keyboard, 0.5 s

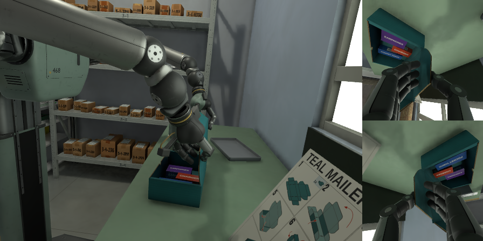R 64 229 580, 37 79 48, -78 -1 62, 14, tips 0 -17 145, 23 12 147, 0 14 147, -23 17 147. L 119 228 901, 20 79 -58, 94 0 33, 16, tips 0 19 145, 23 -14 147, 0 -14 147, -23 -14 147. Base. Camera 1218, 2 23 97, 100 -7 0

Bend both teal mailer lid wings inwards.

R> a16 r1 w18 e20 x14 thumb 0 -4 0 index 0 -5 0 middle 0 -8 -1 ring 0 2 -1 L> a21 r1 s10 q19 l1 x16 thumb 0 3 0 index 0 7 0 middle 0 7 0
